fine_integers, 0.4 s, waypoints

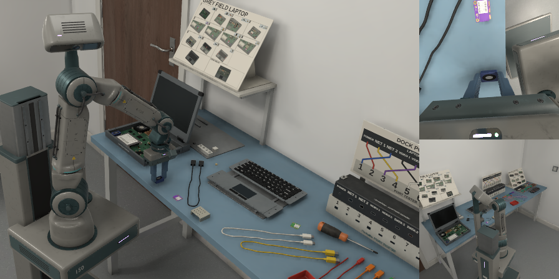R 162 323 28, 0 0 -100, -24 -97 0, 35. Base. Camera 1124 -801 1013, -49 73 -48, 80 59 8
16201,32341,2752,31165,-3756,-67,3507,0,0,0

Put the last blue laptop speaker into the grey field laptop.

14137,33675,7800,30819,-3732,-104,2918,1,4,1
